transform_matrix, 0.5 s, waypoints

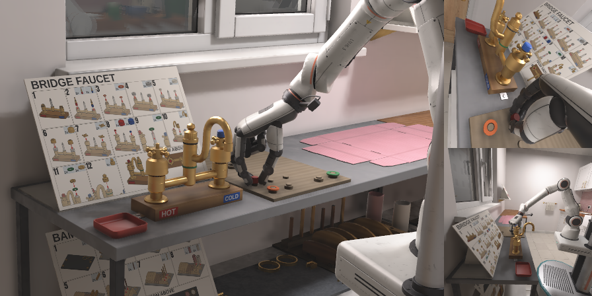R 602 152 31, 0 0 -100, 45 89 0, 9, tips 21 51 176, 34 83 178, 8 81 177, -15 61 79, -31 59 72. Base. Camera -927 921 559, 88 -39 -26, -39 -92 4
matrix: -0.894 0.449 -0.004 0.602 0.449 0.894 0.004 0.152 0.005 0.002 -1.000 0.031; gripper: 0.009; thumb: 0.021 0.051 0.176; index: 0.034 0.083 0.178; middle: 0.008 0.081 0.177; ring: -0.015 0.061 0.079; little: -0.031 0.059 0.072
base: 0.000 0.000 0.000

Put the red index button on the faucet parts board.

matrix: -0.894 0.449 -0.004 0.602 0.449 0.894 0.004 0.152 0.005 0.002 -1.000 0.030; gripper: 0.017; thumb: 0.021 0.047 0.177; index: 0.034 0.087 0.178; middle: 0.008 0.085 0.177; little: -0.030 0.059 0.073
